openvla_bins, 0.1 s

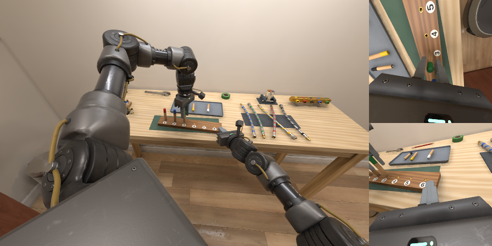R 187 34 734, -20 -35 92, 98 -13 16, 0. L 1 -44 760, 0 76 65, -57 53 -62, 23. Camera 535, 0 -76 -65

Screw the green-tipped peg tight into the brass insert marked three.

128 128 128 128 128 128 0 129 128 128 128 96 101 53
